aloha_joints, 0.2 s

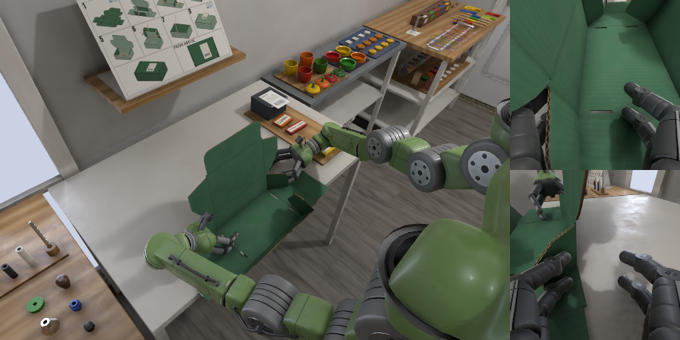R joints 24 42 15 6 105 -109 7, 623 -186 837, 24 92 -31, 97 -26 0, 59, tips 19 -37 147, 18 38 147, -18 39 147, -18 -38 147. L joints 14 9 46 31 93 -116 24, 568 110 834, 7 -82 -57, -100 -3 -8, 70, tips 19 43 147, 18 -43 147, -18 -43 146, -18 45 147. Torso joints 687. Base. Camera 114 461 1703, 47 -50 -72, -71 -71 3
[0.246, 0.150, 0.803, 0.537, 1.626, -2.030, 0.425, 0.56, 0.019, 0.043, 0.147, 0.018, -0.043, 0.147, -0.018, -0.043, 0.146, -0.018, 0.045, 0.147, 0.426, 0.730, 0.262, 0.111, 1.832, -1.911, 0.116, 0.47, 0.019, -0.037, 0.147, 0.018, 0.038, 0.147, -0.018, 0.039, 0.147, -0.018, -0.038, 0.147, 0.687, 0.000, 0.000, 0.000]

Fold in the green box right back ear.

[0.245, 0.145, 0.770, 0.552, 1.605, -1.991, 0.361, 0.44, 0.019, 0.043, 0.147, 0.018, -0.038, 0.147, -0.018, -0.043, 0.146, -0.018, 0.029, 0.147, 0.387, 0.481, 0.374, 0.387, 1.894, -1.997, 0.296, 0.48, 0.019, -0.038, 0.147, 0.018, 0.038, 0.147, -0.018, 0.039, 0.147, -0.018, -0.038, 0.147, 0.689, 0.000, 0.000, 0.000]
